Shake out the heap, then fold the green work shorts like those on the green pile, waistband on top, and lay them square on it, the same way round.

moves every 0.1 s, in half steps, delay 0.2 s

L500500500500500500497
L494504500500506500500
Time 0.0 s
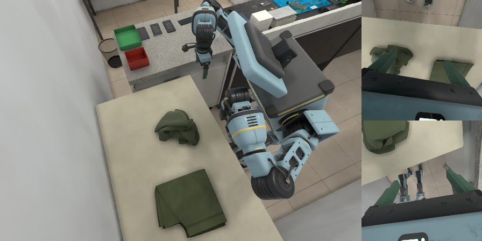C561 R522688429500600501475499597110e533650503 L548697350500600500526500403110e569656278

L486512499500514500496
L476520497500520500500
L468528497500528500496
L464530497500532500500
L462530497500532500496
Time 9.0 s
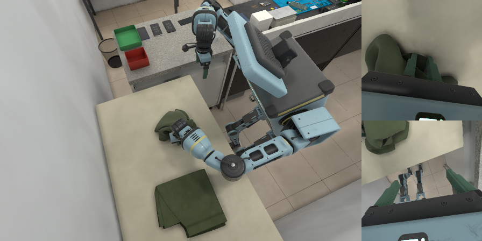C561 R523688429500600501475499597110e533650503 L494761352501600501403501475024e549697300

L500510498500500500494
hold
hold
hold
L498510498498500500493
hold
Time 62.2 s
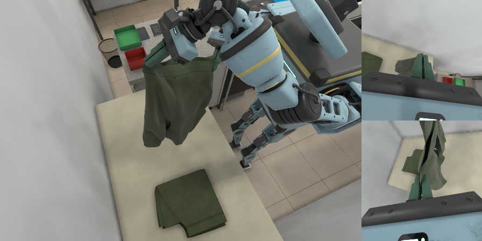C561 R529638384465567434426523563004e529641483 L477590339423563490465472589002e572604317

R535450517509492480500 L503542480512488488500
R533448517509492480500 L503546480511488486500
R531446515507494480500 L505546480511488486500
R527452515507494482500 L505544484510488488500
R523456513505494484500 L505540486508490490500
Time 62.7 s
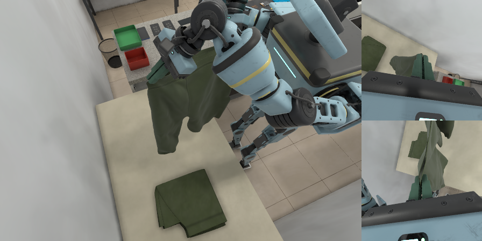C561 R539625389485577438427534560004e530631480 L478601334434574489450468581002e570607316

R518466507504496488500 L504532490506494492500
R512474506504496490500 L502522490506494494500
R508486504 L502512494
hold
hold
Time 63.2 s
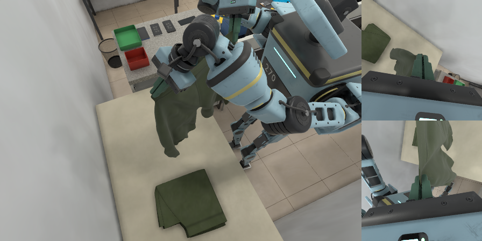C561 R544614392499581442430541559004e530624476 L479611330442581489441467574002e568612313

R500498502
hold
hold
hold
hold
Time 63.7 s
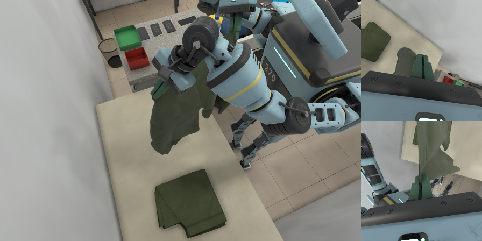C561 R545614392499582442430541558004e530624475 L479612330442581490441467573002e568612313

hold
hold
hold
hold
hold
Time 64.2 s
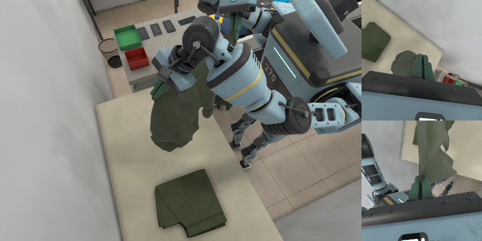C561 R544614392499582442430541558004e530624475 L479612330442581489441467573002e568612313

hold
hold
hold
hold
hold
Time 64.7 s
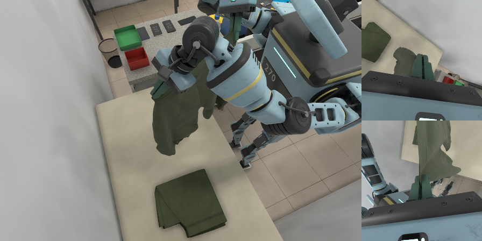C561 R544614392499582442430541558004e530624475 L479612330442581489441467573002e568612313

hold
hold
hold
hold
hold
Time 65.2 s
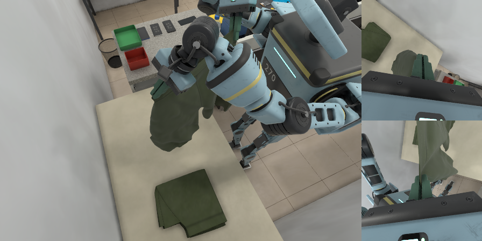C561 R544614392499582442430541558004e530624475 L479612330442581489441467573002e568612313

hold
hold
hold
hold
hold
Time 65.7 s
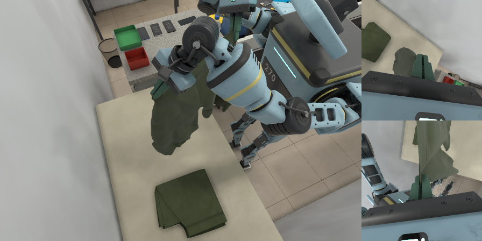C561 R544614392499582442430541558004e530624475 L479612330442581489441467573002e568612313

hold
hold
hold
hold
hold
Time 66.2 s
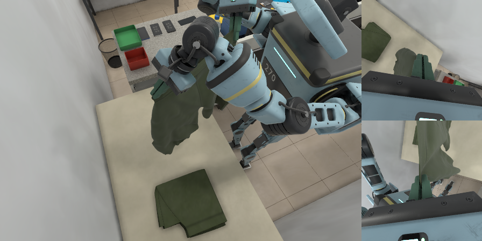C561 R544614392499582442430541558004e530624475 L479612330442581489441467573002e568612313

hold
hold
hold
hold
hold
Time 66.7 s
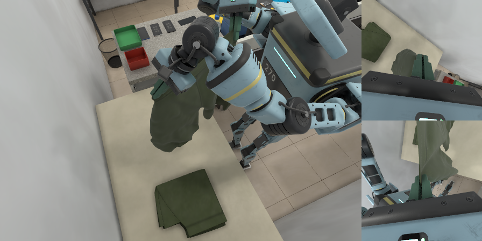C561 R544614392499582442430541558004e530624475 L479612330442581489441467573002e568612313

hold
hold
hold
hold
hold
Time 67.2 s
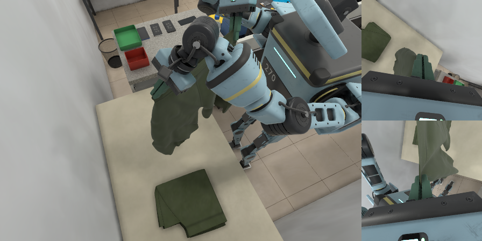C561 R544614392499582442430541558004e530624475 L479612330442581489441467573002e568612313

hold
hold
hold
hold
hold
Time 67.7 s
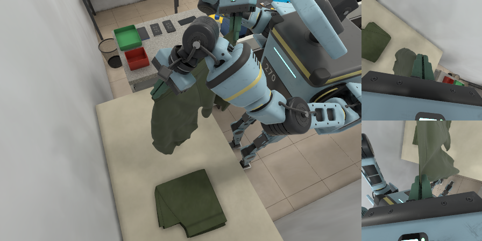C561 R544614392499582442430541558004e530624475 L479612330442581489441467573002e568612313

hold
hold
hold
hold
hold
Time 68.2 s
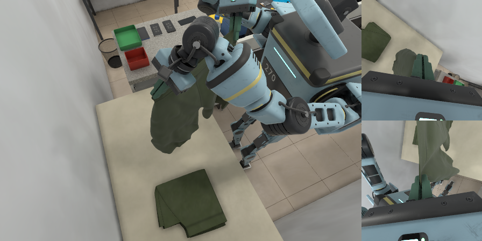C561 R544614392499582442430541558004e530624475 L479612330442581489441467573002e568612313

hold
hold
hold
hold
hold
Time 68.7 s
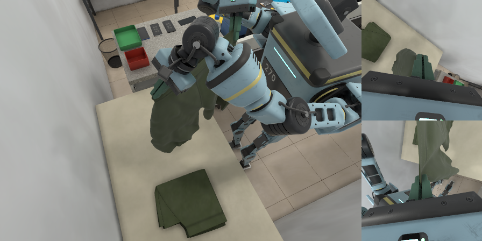C561 R544614392499582442430541558004e530624475 L479612330442581489441467573002e568612313

hold
hold
hold
hold
hold
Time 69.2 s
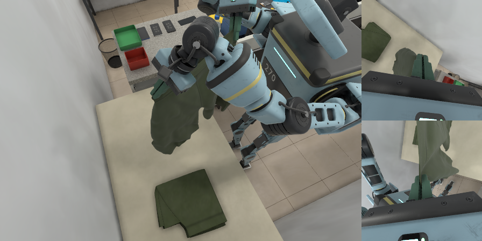C561 R544614392499582442430541558004e530624475 L479612330442581489441467573002e568612313

hold
hold
hold
hold
hold
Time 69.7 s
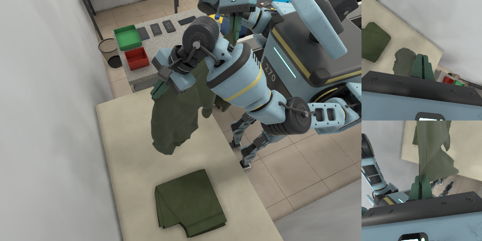C561 R544614392499582442430541558004e530624475 L479612330442581489441467573002e568612313

hold
hold
hold
hold
hold
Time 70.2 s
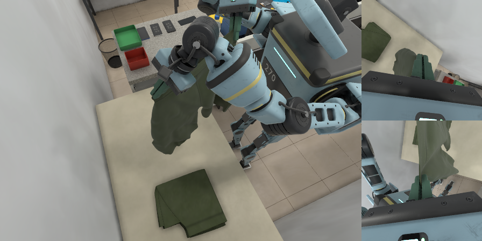C561 R544614392499582442430541558004e530624475 L479612330442581489441467573002e568612313

hold
hold
hold
hold
hold
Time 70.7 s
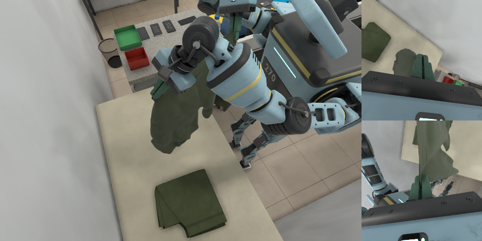C561 R544614392499582442430541558004e530624475 L479612330442581489441467573002e568612313

hold
hold
hold
hold
hold
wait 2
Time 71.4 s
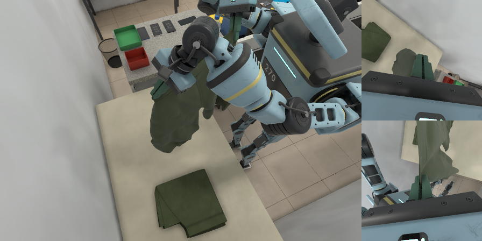C561 R544614392499582442430541558004e530624475 L479612330442581489441467573002e568612313

hold
hold
hold
hold
hold
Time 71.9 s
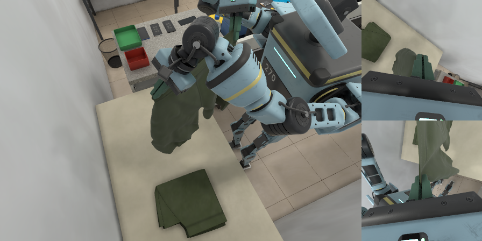C561 R544614392499582442430541558004e530624475 L479612330442581489441467573002e568612313

R486578513 L486578511
R473652523 L475652523
R475628521 L475634519e487576462
R494534508 L492536508
R527424481 L525420479
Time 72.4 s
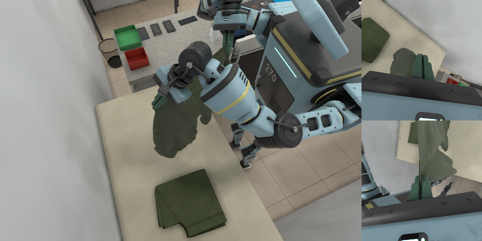C561 R542631394500582442430541559004e529637482 L476629332442581489440468573002e566623307

R554338454e505370416 L552338452
R548356458 L544358456
R521440481 L517448481
R475560517 L475570517
R444654548 L444658548
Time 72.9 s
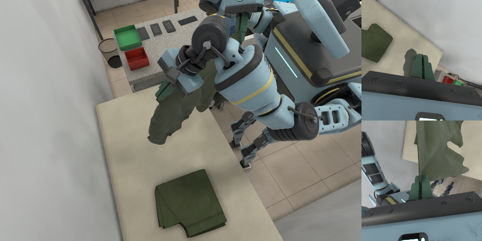C561 R549612388499581442429540558004e531621473 L483609326441580490441466573002e571611308

R454648546 L452652546
R485562523 L483564523
R524444487 L521444485
R550350454 L548354452
R548346452e511372420 L546348452e531406517
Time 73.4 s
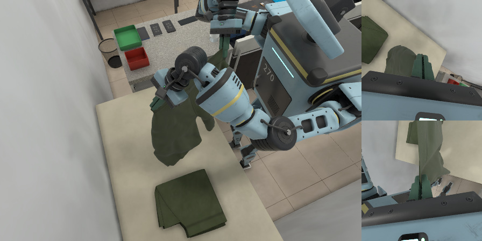C561 R540635396500581442430541558004e529641485 L475633334442581489441468574002e565626306

R525426477 L521430479
R486534513 L482544513
R452636544 L452640544
R448658548 L450660546
R477584527 L475586527
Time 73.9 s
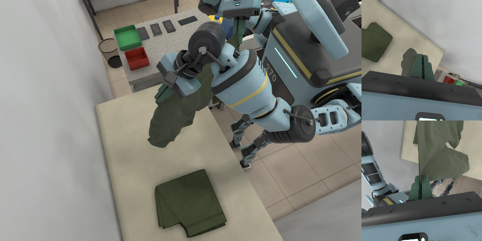C561 R548615389499582442430541559004e530624474 L482613327442581490441467573002e570613308

R510498500 L508496500
R529454479 L529454477
R527452475 L525456473
R509474486 L507480486
L496498498
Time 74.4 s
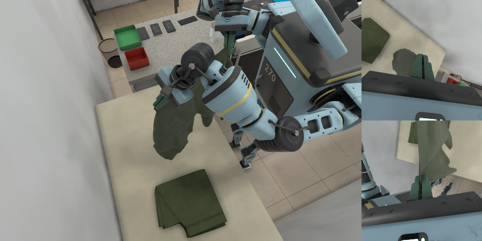C561 R544630393499581442430541558004e529637482 L479628331442580489441467573002e567624305

hold
hold
hold
hold
R500500500
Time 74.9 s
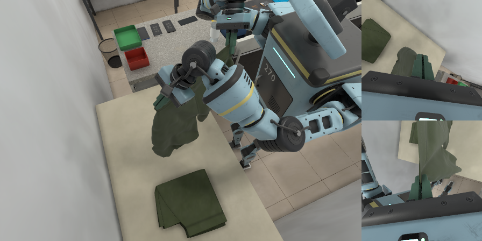C561 R544629392500582442430541558004e529634479 L478627330442581489441467574002e567622304

hold
hold
hold
hold
hold
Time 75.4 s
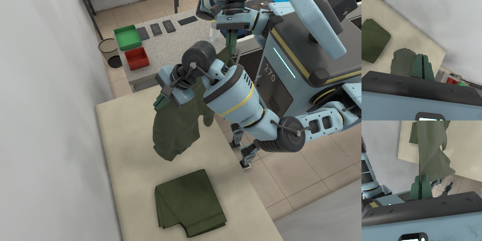C561 R544629392500582442430541558004e529634479 L478627330442581489441467573002e567622304

hold
hold
hold
hold
hold
